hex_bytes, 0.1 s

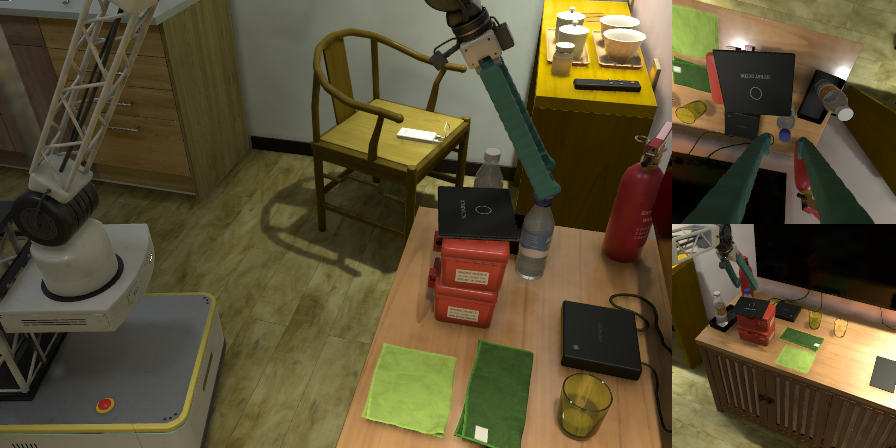R 374 596 954, 49 87 -9, 19 0 98, 65. Camera 843, -2 59 81, 100 4 0

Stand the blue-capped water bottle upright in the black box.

8277F9883800800800A83
